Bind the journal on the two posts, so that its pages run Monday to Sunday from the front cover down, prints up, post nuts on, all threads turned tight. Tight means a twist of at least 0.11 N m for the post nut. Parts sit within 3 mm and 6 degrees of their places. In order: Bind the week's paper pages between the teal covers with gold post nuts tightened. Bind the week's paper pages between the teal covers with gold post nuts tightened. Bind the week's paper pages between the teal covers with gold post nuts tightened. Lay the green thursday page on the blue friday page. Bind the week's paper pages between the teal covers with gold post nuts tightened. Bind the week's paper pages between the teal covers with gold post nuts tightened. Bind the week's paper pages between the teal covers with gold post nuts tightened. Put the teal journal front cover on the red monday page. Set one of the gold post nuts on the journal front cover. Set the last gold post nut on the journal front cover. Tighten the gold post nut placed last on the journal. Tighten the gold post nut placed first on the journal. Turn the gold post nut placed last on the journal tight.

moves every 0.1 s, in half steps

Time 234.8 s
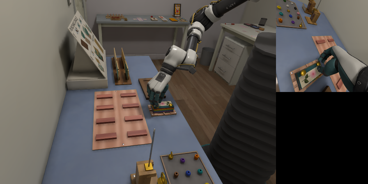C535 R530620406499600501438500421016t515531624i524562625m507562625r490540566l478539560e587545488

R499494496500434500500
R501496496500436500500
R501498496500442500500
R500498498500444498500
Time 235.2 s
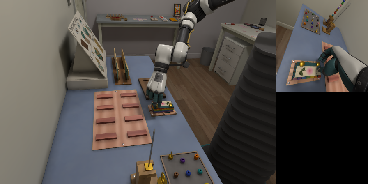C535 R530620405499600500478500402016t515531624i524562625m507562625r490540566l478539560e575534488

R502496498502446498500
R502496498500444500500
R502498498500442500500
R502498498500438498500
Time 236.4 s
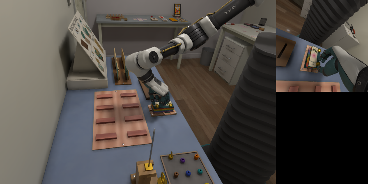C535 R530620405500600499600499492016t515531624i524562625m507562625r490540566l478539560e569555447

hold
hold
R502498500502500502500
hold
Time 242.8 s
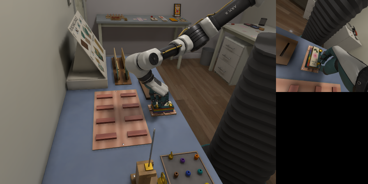C535 R530620405500600500600500493006t515536625i524557626m506557625r490541566l479539560e569556445

R502504498t501505498i499495498m500497498r500500498l500500498
R502508500502504502500t500501500i500501500m500499500r500499500l500499500
R500510500502512502500t500498501r500500501l500500501
R500512502500534500500i501502501m500502502
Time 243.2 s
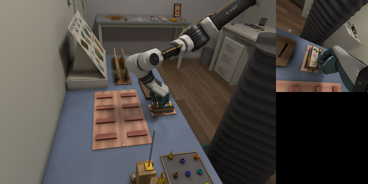C535 R530621405499600500599501487003t516538624i523556625m506555623r490540566l479539559e569556445

R500510502500562500500t500505498i500496499m500499500r500500499l500501499
R501508504500578500500r500500497l501500497
R501508504500584500500l501500497
R501508504500584500500r500500497
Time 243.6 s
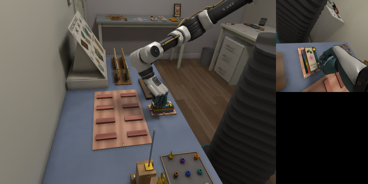C535 R530621405499600500577500436001t516539623i524554625m506556623r490540563l479539557e569550461

R503508505500584500500r500500497l500500498
R504508503502580500500
R504508503502576500500r500501498l500501498
R504508503500570500500
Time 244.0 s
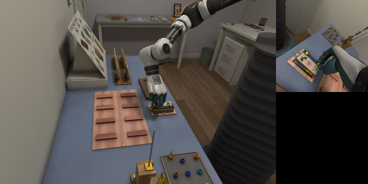C535 R530621405499600500531501405001t515538623i524554625m506555623r490541560l479540554e569539477

R503508505500564500500
R503508505500560498500
R504508503500558498500
R504508503500558500500
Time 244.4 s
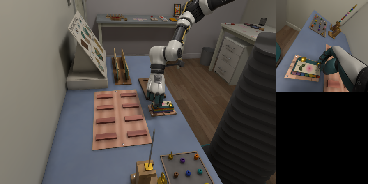C535 R530621405499600500489500401001t515538623i524554625m506555623r490541560l479540554e572534485

R504508503500558500500
R504506503500560498500
R504508501500564498500
R504508501502566500500
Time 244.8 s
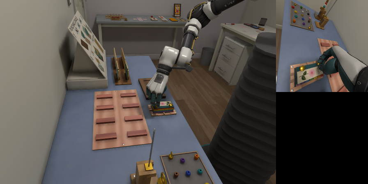C535 R530621405499600500448499415001t515538623i524553625m506555623r490541560l479540554e582541488

R504508503502572500500
R504508501500580498500t501507498m500498500
R504508501500584498500t501508498r499501499l500500499
R504508501500586500500
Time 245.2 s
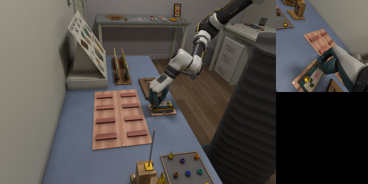C535 R530621405499600500414499449000t515540623i523553624m506556623r490541560l479540554e595555483

R504508501500586500500m500497500r500501498l500501498
R502508498500584498500i499497499r500501498
R500508498500584498500t502503499i499498499m500497499r500501498
R502508498502584498500t502501500i499499500m500498500
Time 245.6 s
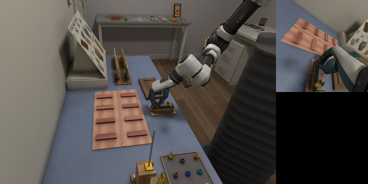C535 R530621406499600499401499515000t513541623i523553624m506556625r490543557l478541552e605568467

R502508498502584500500t502500500m500499500
R502508498500586500500t503499501i500501501r500499501l500499501
R502508498500584498500t503498501m500500499r500499503l501499502
R502508498500584498500t503497501r500499503l501499503
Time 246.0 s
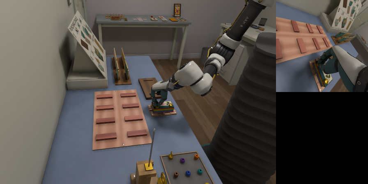C535 R530621405499600499428500569000t512541623i523553625m506556625r490542559l479540553e605574448

R500508498502584498500r500499503l501499503
R500508498502582498500m500501500r500499503
R502508498500560498500l500500502
R502508498500528500500t505499501i500501500m500499500
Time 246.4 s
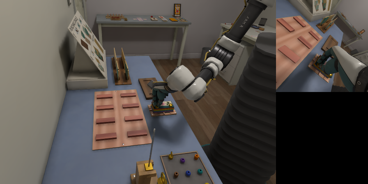C535 R530621405499600500468500595000t510541622i523552625m506557624r490541562l479540556e598574435

Rt505500501i500502500m500498500r500500499l500501500
Rt505501501r500501498l500500498
Ri500501500r500500498l500500498
R502508498500496498500t505499501i500502500m500499500l500500499
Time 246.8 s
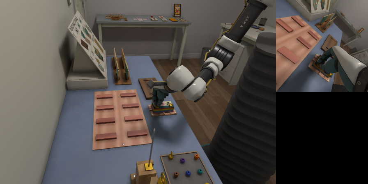C535 R530621405499600500469500595000t511542623i523554625m506557625r490541561l478540555e598573435

R502506500500490498500t504494501i501505500m500503500r500500502l500500502
R502500500500488498500t504490502i501508501m500506500r500498503l500500503
R502490500502486500500t504489502i501508501r500498503
R501488496500458500500t504490502r500500502l500500502
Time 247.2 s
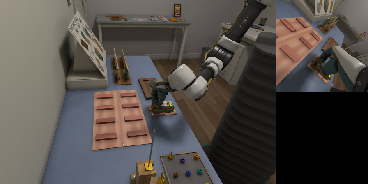C535 R530620405500600500458500591014t514533624i524562625m506562625r490539564l478540558e599574437

R503492496500422500500t503493501i500502500r500500502
R504496501500400500500t500498500r500501501
R506496501500392502500t499501500r500501501l501499501
R504496501500390502500r500501501
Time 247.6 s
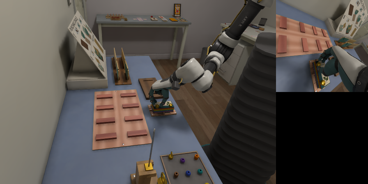C535 R530620405500600500409500541018t515530625i524563625m506563625r490540565l479539559e606573453

R502498500500390500500
R500498498500392500500
R500498498500392500500
R500498498500390500500
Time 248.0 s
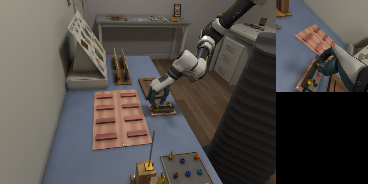C535 R530620406499600501407500463018t515530625i524563625m506563625r490540566l479539559e600560478

R500498498498392498500
R498496498498404498500
R499496496498424500500
R501496496498436500500
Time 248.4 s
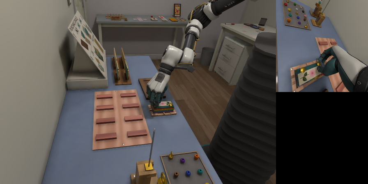C535 R530620406499600500449500414018t515530625i524563625m506563625r490540566l479539559e584542488

R501496496500438500500
R500496498502440500500
R500498498502444498500
R502498498500444498500
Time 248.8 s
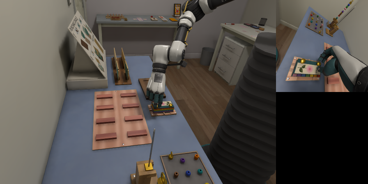C535 R530620406499600501489501401018t515530625i524563625m506563625r490540566l479539559e573533486

R503498496500442498500
R502498498500438500500
R502498498500432500500
R502496498500422498500
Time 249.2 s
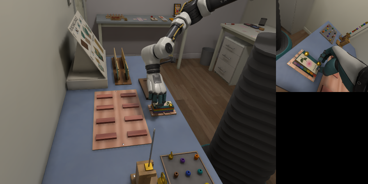C535 R530621406499600501535501406018t515530625i524563625m506563625r490540566l479539559e569535480

R503498496500412498500
R501498496500404500500
R500500498502402500500
R502502498502424498500
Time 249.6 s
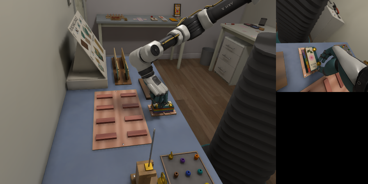C535 R530621405499600499586500450018t515530625i524563625m506563625r490540566l479539559e568549462

R504506499502460498500
R502508502502486500500
R502508502
hold
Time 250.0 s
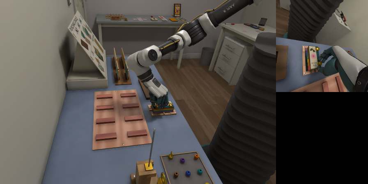C535 R530623405500600500592500460018t515530625i524563625m506563625r490540566l479539559e569553455

R502500500
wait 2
R500498500t500504500i500498500m500498500
Rt500506500i500495500m500496500
R500500500t500506500m500495500
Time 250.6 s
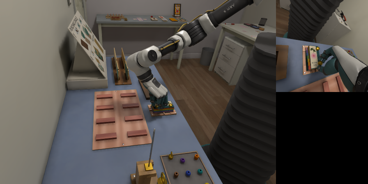C535 R529623406500600500591500459014t515532625i524562626m506561625r490540566l479539559e569553454

R500504500502500500500t500503499i499499500m500499500
Rt502513496i498495498m500496498r500500499l500500499
R500504502500504500500t503523491i498489496m500491495r500500497l500500497
R502504500500520500500t504530487i498485494m499487493
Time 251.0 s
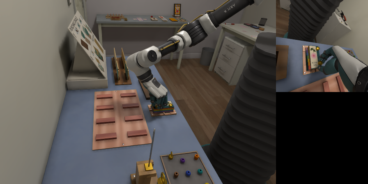C535 R529623406500600500591500459012t513534625i524561625m506560625r490540565l479539558e569553453

R502504502500538500500m499488494r500500497l501500497
R504502503500548502500i497486495m499488495r500500497
R504502503500552502500l501501498
R504502503500550500500t510527489r500500497l500501498
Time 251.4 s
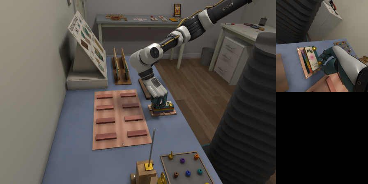C535 R529623406500600500574500433003t508540622i525559625m505557624r491540561l479539555e569549464

R502502502500550500500t511522491m500489495l500500498
R502502502500550502500m500488494r499500497l500500498
R504502503500552502500r499501498l500501498
R504502503502552500500t512522491
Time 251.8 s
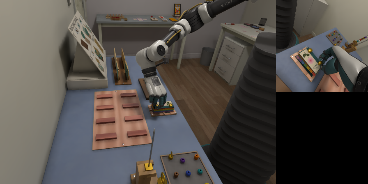C535 R529623406500600500546500411002t507540622i525558624m506557624r490540558l479540552e570542474

R502502502500548500500
R502502500500530500500t513522491r500501499l500501499
hold
hold
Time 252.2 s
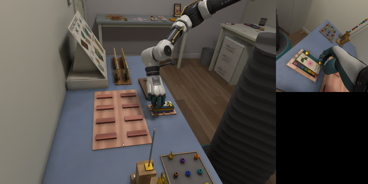C535 R530623406500600500525500403002t507540622i525558624m506557624r490542557l478542551e570538479

Rt514522491r500501499
R502500500t511517494i497491497m500491496
R502498500502498502500t504506498i499497499m500497498
R502496500502494502500t500499500i500501500m500501500r500499501
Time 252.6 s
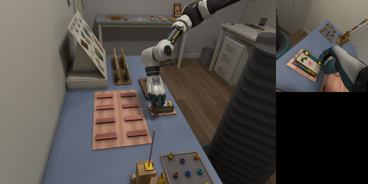C535 R529623406500600500526500403003t508540623i525559625m506558624r490542556l478542551e570538479

R502494500500494500500t500497500i500503500m500503500
R503492496500496500500t500496500i500503500m500503500
R503484496500494500500
R503478496500492500500i500501500
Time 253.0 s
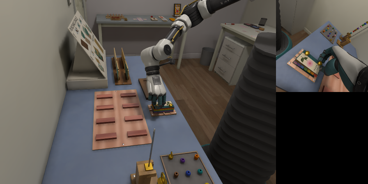C535 R530622406500600500530500405011t507536622i525562625m506562624r490541557l478542551e569537479

R502482498t503496501i499500500r500500503l500499501
Rt505496501r500499504l501498505
Rt506496502m500501501l500499504
Ri499500500r500499505l500499503
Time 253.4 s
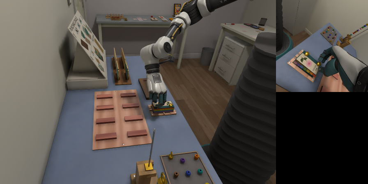C535 R530620406500600500532500405015t512532624i524562625m506562625r490540561l479540555e568535480

R500496498502492500500t503499501l500500502
R501498496502462500500r500501503
R503498496500428500500r500500502l500500502
R503500496500408500500r500500502
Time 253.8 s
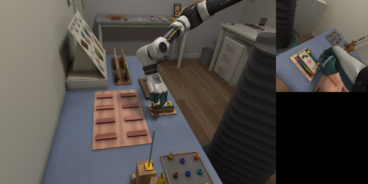C535 R530620406499600500556501417017t515530625i524562625m506563625r490540565l478540557e568542473

R501500496500400498500l500500502
R501502496502422498500i500501501
R502506498502458498500l501499501
R502508500502484500500
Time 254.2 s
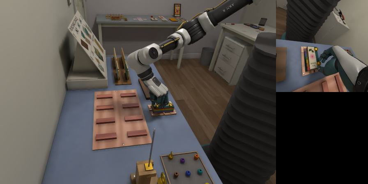C535 R530622405500600500591500458017t515530625i524563626m506563625r490540566l478539559e569552456

R502506502
R502502500
R502500500
hold
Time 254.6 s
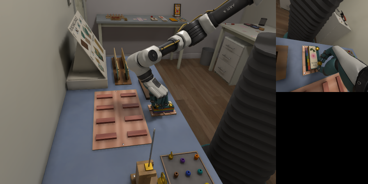C535 R530623405500600500591500459017t515530625i524564626m506563625r490540566l479539559e569553454

hold
R502498500t500506500i500493500m500495500
R500498502
R500502502t500506500i500493500m500495500
R500506502500500500500t500502499i499495498m500499499
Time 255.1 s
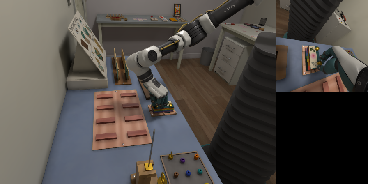C535 R529623405500600500591500459010t515534625i524560627m506559626r490540566l479539559e569553454

Rt501512495i498491496m500495497r500500498l500500499
R500506502500504500500t503523491i497487495m499490495r500500497l500500498
R500504502500520500500t504529487i497483493m499487494r500500497l501500497
R500504502502538502500r500500497
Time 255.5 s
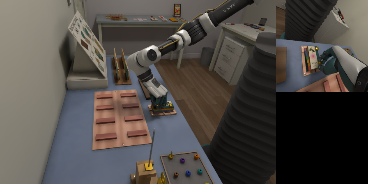C535 R529623405501600500587499451006t514537624i525559626m505556624r490540563l479539557e569553455

R502504502502548502500t504527488i496483493m500490495r500500497l501501497
R502504502500550502500r500500497
R502504502500550502500i496484494r500500497l500500498
R502504500500552500500t508526489m500488494r500500497l500500498
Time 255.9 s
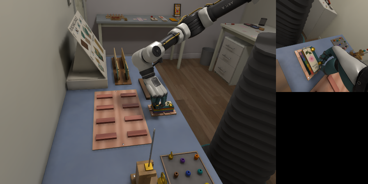C535 R530623406500600500565500424005t511537623i524557625m505558625r491540560l479539554e569547467

R502504500500550500500
R500504500500550502500
R500504500502550502500t511526489m500487494r499501499l500501499
R500502500502550500500
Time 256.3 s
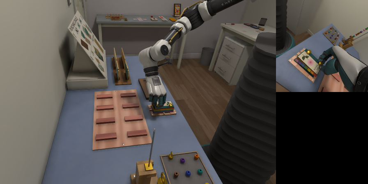C535 R530623406500600500534500406005t510537623i524557625m505558625r490540558l479540552e570541476

R500502500500532500500
Rt512526488r500501499l500501499
hold
hold
R500500500502498500500t507514496i498493498m500493497
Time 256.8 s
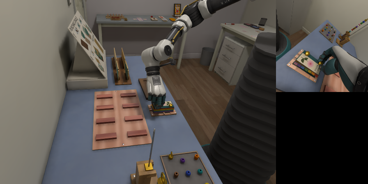C535 R530623406500600499525499403005t510537623i524557625m506558625r490541557l478541551e570538479

R500498500502494500500t499500500i500499500m500499500
R500496498502494502500t500498500i500502500m500502500
R501492496500494502500t500496500i500504500m500504500
R503484496500494500500t501496500m500504500
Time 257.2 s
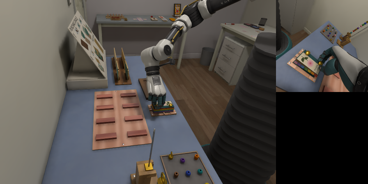C535 R530623406500600500529500404011t510535624i525560626m506561625r490541557l478541551e570538479

R503478496500492500500t500497500
R502482498t501498500i500502500m500500499r500499502l500499501
Rt503499501i499501500m500499500r500498503l501498503
Rm501500500r500499506l501498505
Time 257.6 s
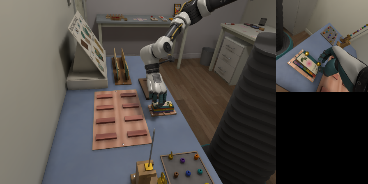C535 R530620406500600500533500406016t511531624i525563626m506563625r490540559l478540552e568535479

Rt503499500r500500504l500499504
R500498498500494500500
R501498496502462500500r500500502l500500502
R503498496502428500500t501500500r500500502
